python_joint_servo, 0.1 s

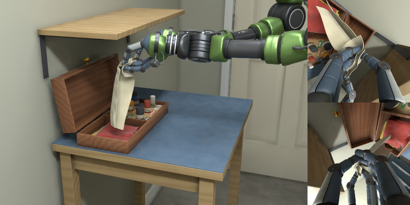R joints -46 -5 90 -119 -34 -51, 536 105 272, 80 36 -47, -51 1 -86, 0, tips 0 -3 144, 12 0 145, -12 9 146. L joints -12 -21 107 -113 -28 -45, 538 190 275, 86 -5 -51, 48 41 77, 0, tips 0 6 145, 12 -4 147, -12 -4 148. Torso joints 839. Base. Camera 86 1276 559, 30 -89 -33, -95 -32 0
right.servo_j([-0.797, -0.090, 1.571, -2.079, -0.589, -0.890])
right.gripper.move(0.000)
right.move_thumb(0.000, -0.003, 0.144)
right.move_index(0.012, 0.000, 0.145)
right.move_middle(-0.012, 0.009, 0.146)
left.servo_j([-0.215, -0.375, 1.867, -1.965, -0.485, -0.793])
left.gripper.move(0.000)
left.move_thumb(0.000, 0.006, 0.145)
left.move_index(0.012, -0.004, 0.147)
left.move_middle(-0.012, -0.004, 0.148)
torso.move(0.839)
base.move(0.000, 0.000, 0.000)

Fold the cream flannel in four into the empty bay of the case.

right.servo_j([-0.797, -0.089, 1.569, -2.083, -0.590, -0.887])
right.move_thumb(0.000, 0.020, 0.128)
right.move_index(0.012, -0.016, 0.135)
right.move_middle(-0.012, -0.013, 0.135)
left.servo_j([-0.216, -0.375, 1.861, -1.988, -0.490, -0.770])
left.move_thumb(0.000, -0.021, 0.128)
left.move_index(0.012, 0.020, 0.134)
left.move_middle(-0.012, 0.020, 0.134)
